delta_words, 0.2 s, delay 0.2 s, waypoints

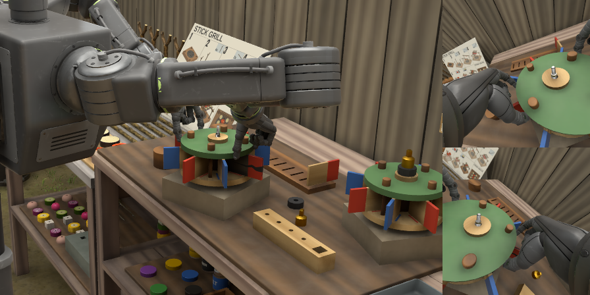R 71 558 1447, -18 97 17, 67 0 74, 36, tips 10 6 104, 16 74 105, 5 37 62, -8 34 55, -18 33 50. L -53 559 1543, 22 97 -14, -55 0 -84, 37, tips 10 -6 104, 17 -74 105, 6 -37 62, -8 -33 55, -18 -33 50. Base. Camera 705, 1 36 93, 100 -3 0

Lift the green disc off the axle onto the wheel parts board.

R left 2 up 6 tipaway 0 close 15t504502500i502496500m500500500r500500501l501500499 L right 2 up 6 tipaway 0 close 18t505494501i503506501r500500500l500500499 B500500500
